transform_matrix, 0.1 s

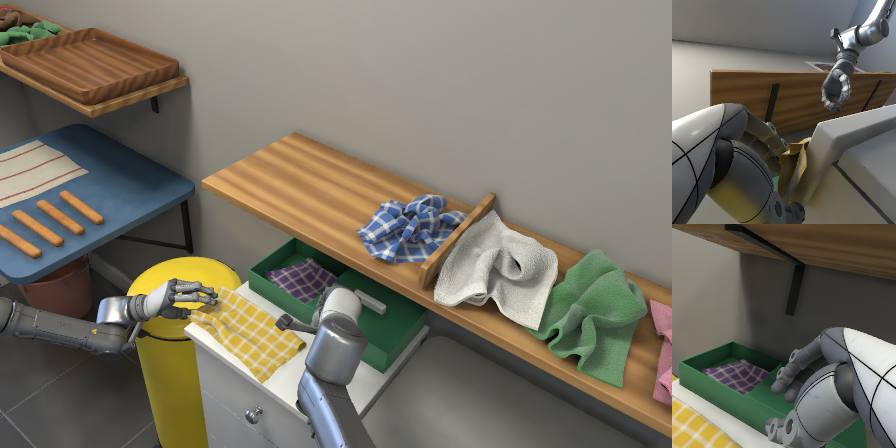R 689 -120 893, 15 50 -85, 91 26 31, 24, tips 15 30 134, 26 71 135, 7 71 135, -11 44 71. L 635 172 742, 75 -63 -23, -5 28 -96, 41, tips 14 -22 134, 25 -79 135, 7 -79 135, -11 -44 71. Base. Camera 162 -572 1637, 62 51 -60, 67 -74 7
right matrix: -0.376 0.915 0.146 0.689 0.824 0.258 0.504 -0.120 0.423 0.310 -0.851 0.893; gripper: 0.024; thumb: 0.015 0.030 0.134; index: 0.026 0.071 0.135; middle: 0.007 0.071 0.135; ring: -0.011 0.044 0.071
left matrix: -0.665 -0.051 0.745 0.635 -0.725 0.284 -0.628 0.172 -0.180 -0.957 -0.226 0.742; gripper: 0.041; thumb: 0.014 -0.022 0.134; index: 0.025 -0.079 0.135; middle: 0.007 -0.079 0.135; ring: -0.011 -0.044 0.071
base: 0.000 0.000 0.000

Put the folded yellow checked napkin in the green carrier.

right thumb: 0.016 0.030 0.134
left matrix: -0.665 -0.051 0.745 0.635 -0.725 0.284 -0.628 0.174 -0.180 -0.957 -0.226 0.743; gripper: 0.035; thumb: 0.014 -0.025 0.134; index: 0.025 -0.075 0.135; middle: 0.007 -0.075 0.135; ring: -0.011 -0.043 0.071
